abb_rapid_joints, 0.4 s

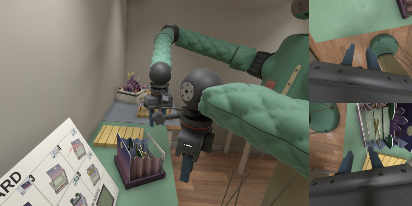R joints 106 27 -112 116 -82 72 -30, 633 12 196, -3 -2 -100, 91 41 -3, 40. L joints 77 70 -77 131 -93 94 -146, 577 333 223, 0 0 -100, -43 -90 0, 30. Torso joints 713. Camera 694 681 519, -6 -94 -33, -100 3 8
T_ROB_R: MoveAbsJ [106.4,26.8,-112.2,116.1,-81.6,71.7,-29.7], vmax, fine, tool0;
T_ROB_R: g_MoveTo 39.9;
T_ROB_L: MoveAbsJ [77.5,70.5,-76.5,130.6,-92.6,93.8,-146.0], vmax, fine, tool0;
T_ROB_L: g_MoveTo 30.0;
Set_torso [713.3];

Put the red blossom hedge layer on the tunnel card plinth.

T_ROB_R: MoveAbsJ [110.2,36.8,-114.1,126.7,-82.1,72.3,-29.3], vmax, fine, tool0;
T_ROB_R: g_MoveTo 78.6;
T_ROB_L: MoveAbsJ [77.4,70.6,-76.5,130.4,-92.5,93.7,-146.3], vmax, fine, tool0;
T_ROB_L: g_MoveTo 68.3;
